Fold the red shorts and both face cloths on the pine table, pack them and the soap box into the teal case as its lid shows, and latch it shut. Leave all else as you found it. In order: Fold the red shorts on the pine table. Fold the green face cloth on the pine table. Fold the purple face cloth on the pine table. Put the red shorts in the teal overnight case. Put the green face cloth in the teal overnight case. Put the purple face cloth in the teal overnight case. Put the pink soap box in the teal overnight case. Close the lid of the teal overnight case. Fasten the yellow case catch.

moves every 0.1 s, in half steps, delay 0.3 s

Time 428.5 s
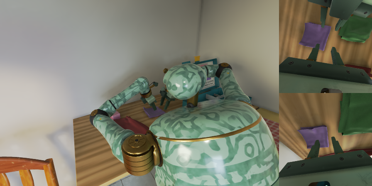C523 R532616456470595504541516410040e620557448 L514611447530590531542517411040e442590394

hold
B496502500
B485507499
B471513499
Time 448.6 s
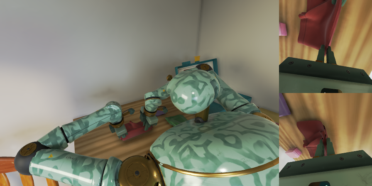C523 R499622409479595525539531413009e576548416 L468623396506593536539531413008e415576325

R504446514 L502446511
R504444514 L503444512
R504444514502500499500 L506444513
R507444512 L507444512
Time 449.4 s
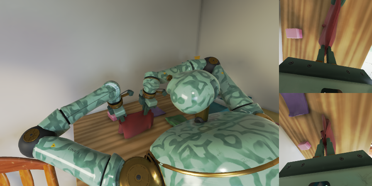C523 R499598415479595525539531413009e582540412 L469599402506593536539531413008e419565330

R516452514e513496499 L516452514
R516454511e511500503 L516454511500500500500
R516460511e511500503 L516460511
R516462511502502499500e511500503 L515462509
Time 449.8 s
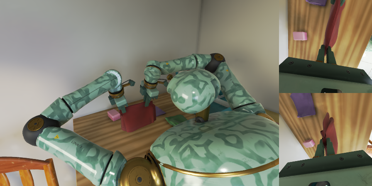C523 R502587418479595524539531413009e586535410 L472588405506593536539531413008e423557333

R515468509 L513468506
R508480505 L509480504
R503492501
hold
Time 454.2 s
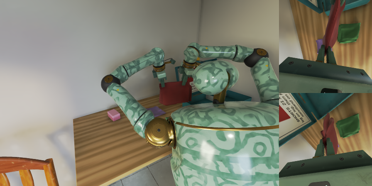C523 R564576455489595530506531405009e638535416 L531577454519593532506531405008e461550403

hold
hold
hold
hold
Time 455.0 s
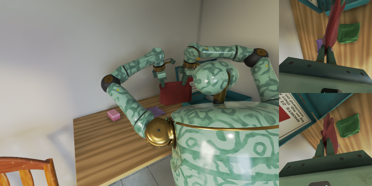C523 R564576455489595530506531405009e638535416 L531577454519593532506531405008e461550403

hold
hold
hold
hold
R515498505502498499500 L514498501501498502500
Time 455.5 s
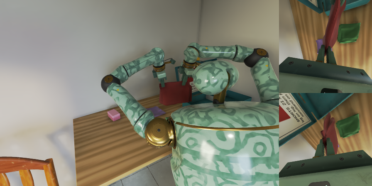C523 R564576455489595530506531405009e638535416 L531577454519593532506531405008e461550403

R529500513503494501500 L529500506503494501500
R540500515504492502500 L540500508503492501500
R541500517503492501500 L542500507504492500500
R544500518503492501500 L545498508504492500500
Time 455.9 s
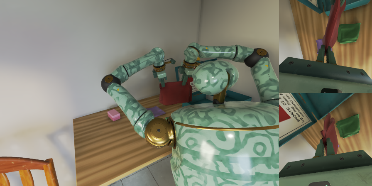C523 R565576456490595531507531405009e639535416 L532577454518593532507531405008e462549404

R548498520503492501500 L547498508506492501500
R551498522504490500500 L553500510506490501500
R552498524506490501500 L554500511504490500500
R552500524506490501500 L554500511504490500500
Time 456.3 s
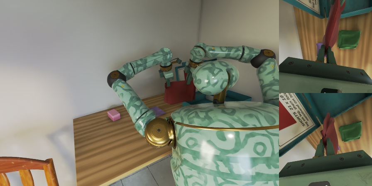C523 R574576460486594532513534407009e648537416 L541577456516592535513534407008e470546408

R555500525506490501500 L556500510506488501500
R557500524504490500500 L558500511506488501500
R557500524504488500500 L558498511506490501500e560498522
R555500525506488501500 L557498512506490501500e560502522
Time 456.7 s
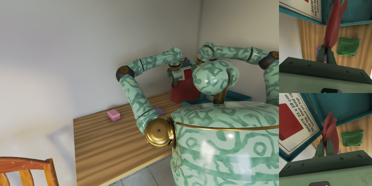C523 R584576465483593534518537409009e658540415 L552577458512591539519536409008e480542412

R553500526506490501500 L558502511506490501500
R552498524506490501500 L557500509507490500500
R551498522504490500500 L556498510506490499500
R549500522504490500500 L551500511504490500500
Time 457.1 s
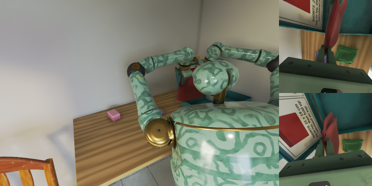C523 R597577471479591536527541413009e667545413 L566578462507590543526540412008e494540416

R549500522506492501500 L550500512506490501500
R545498519506492501500 L547498508506490501500
R541498517503492501500 L545498508504492500500
R535498516503492501500 L539500506504494500500
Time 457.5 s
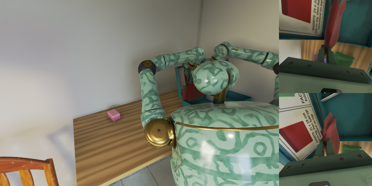C523 R607577476476590537533543416009e674548411 L577578464504588547532543416008e508539417

R530500514503494501500 L533500508503494501500
R519498507 L519498505
R506498501502500499500 L504498500
hold
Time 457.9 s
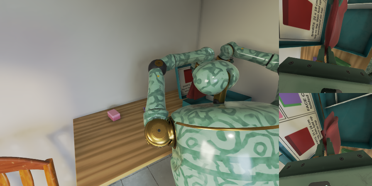C523 R618577481472588538538546420009e679552409 L588578467500587550538546420008e520539416

R499498498
hold
hold
hold
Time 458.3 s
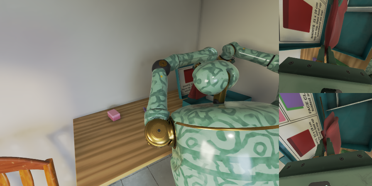C523 R620577482472588538539547421009e680552409 L590578468499586550539547421008e523539416

hold
hold
hold
hold
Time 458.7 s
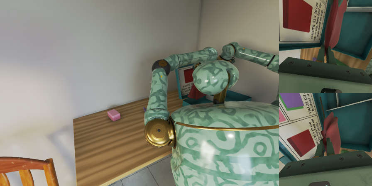C523 R620577482472588538539547421009e680552409 L590578468499587550539547421008e523540416

hold
hold
hold
hold
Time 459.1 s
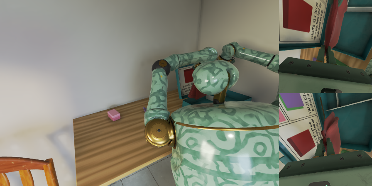C523 R620577482472588538539547421009e680552409 L590578468499587550539547421008e523540416

hold
hold
hold
hold
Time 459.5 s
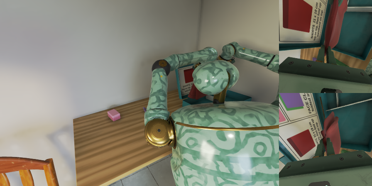C523 R620577482472588538539547421009e680552409 L590578468499587550539547421008e523540416

R502508499 L499508498
R500516500 L499518498503498501500
R498522501 L498522501
R498522501503500501500 L498522501
R498524501 L497524502
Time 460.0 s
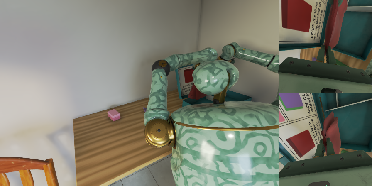C523 R620578482472588538539547421009e680553409 L590579468499586550539547421008e523540416

R498526504 L496526505501500502500
R495526508501498502500 L494526509
R493524511 L491522512503500501500
R490520518503500501500 L490520518
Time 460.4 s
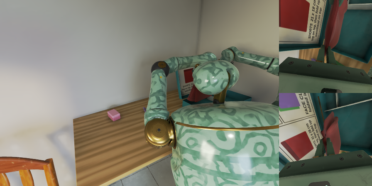C523 R620584483471587539539548421009e681555410 L590585468498586551539548422008e523542418

R488518522 L489520521
R489522521503500501500 L488522519501500502500
R492526514 L491524515503500501500
R495528508 L495530508
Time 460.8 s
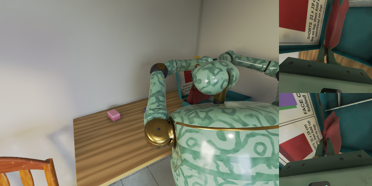C523 R618589486471587540539549422009e681558412 L589590471497585552539549422008e521544420

R498532501 L497532499
R503534493 L502534492
R506532487 L506530487
R510524478e521508485 L509526480
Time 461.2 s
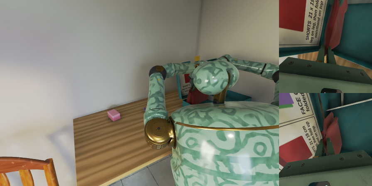C523 R616595490470587540539550422009e680561414 L587596475497585553539550423008e520548423

R513518471e525504480 L511520472
R513518468 L513518468
R514522470 L514520470497500499500
R514522473496500498500 L513524471494500499500
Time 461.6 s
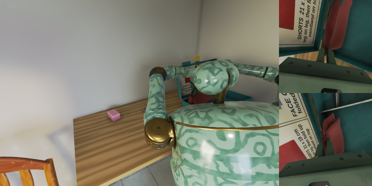C523 R618603487470586541539550422009e683564413 L588604472497585553539550423008e520550424

R512524474493500497500 L513526471493500497500
R512524474493500497500 L511524472493500497500
R514526473493500497500 L512526474493500497500
R512524474493500497500 L512526474493500497500
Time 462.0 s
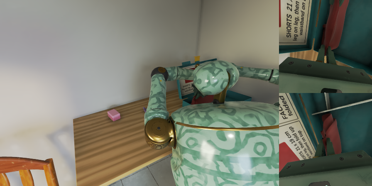C523 R621608481471587540539548422009e688566409 L591609466498586551539548421008e522550424

R512524474493500497500 L510524475493500497500
R512522474493500497500 L510522475493500497500
R512522474493500497500 L510522475493500497500
R510522475492500495500 L510520475493500497500
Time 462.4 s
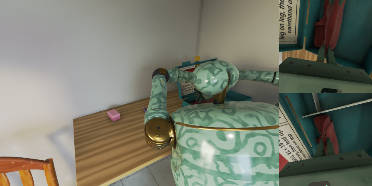C523 R623613476473589536540544420009e690568406 L594614461499588548540544420008e524552424

R511520477492500495500 L510520475493500497500
R511518477493500497500 L510518475493500497500
R511516477494500499500 L511518477493500497500
R510516478493500497500 L510516478493500497500
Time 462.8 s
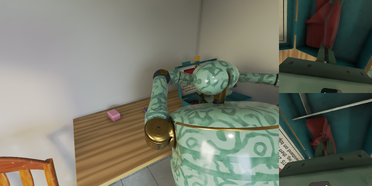C523 R626618470475592531541539417009e693570404 L596619456502590543541539418008e525554425

R510516478 L508514479
R509514480495500496500 L508512479496500498500
R509510480 L509512480495500496500
R504506488497500499500 L504508488496500498500
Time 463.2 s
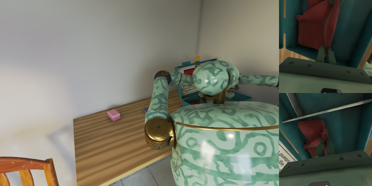C523 R628622466477594527541534416009e694571402 L599624451504592539542534416008e527556426

hold
hold
hold
R501498494500500500510 L501498494500500500510
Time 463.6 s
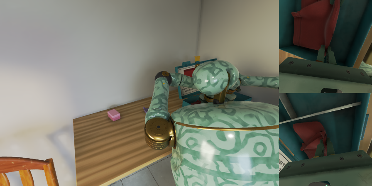C523 R630625462479595525542532415009e696572401 L601626447505593537543531415008e528557426

R504496491500500500511 L504498491500500500512
R505496490 L504496488
R504496488499500498507 L504496488500500500507
R506494487496500498500 L506494487496500498500
R508492486493500497507 L508492486493500497507
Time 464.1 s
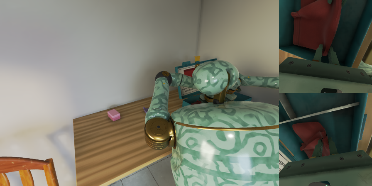C523 R630625461479595524542531415020e696572400 L601626447505593536543531415020e528557426

R507492484491500496500 L507490484491500496500
R507488484491500496500 L507488484491500496500
R506478487492500495500 L504478488492500495500
R504468491492500495500e489474502 L504468491492500495500
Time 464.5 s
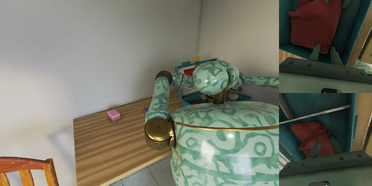C523 R632624459480596522542528414034e697572399 L602625444506594534543528414034e529556425

R504462491492500495500 L503462489492500495500
R505458492492500495504 L504458491492500495504
R503446493493500497500 L503446493493500497500
R501432494493500497506 L501432494494500499500
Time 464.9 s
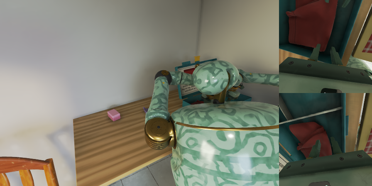C523 R633620456483597516543522412034e696568399 L604621441509596528544521413034e527555425

R501424497 L501426494494500499500
R501430497496500498500 L501430494
R501458497 L501458497
L502486499
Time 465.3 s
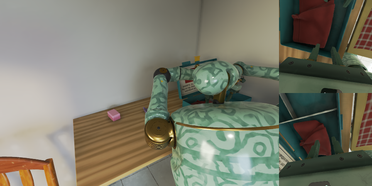C523 R634608455485598511544516412040e694563399 L604609440512597523544516412038e526551423

R500498500
hold
L493498497499500498500
R499496498 L471496494497498499500
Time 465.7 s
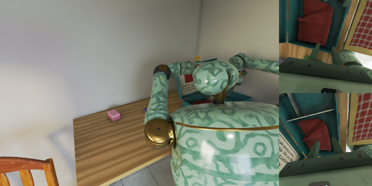C523 R634599454486599509544514411040e692558399 L604600439512597522544514411038e526547421

R496496498499498498503 L447492490496494498500
R478494490498494497500 L435490486496492498500
R456494482498488492500 L430490485495492496500
R444494478496484490500 L428492486493492497500
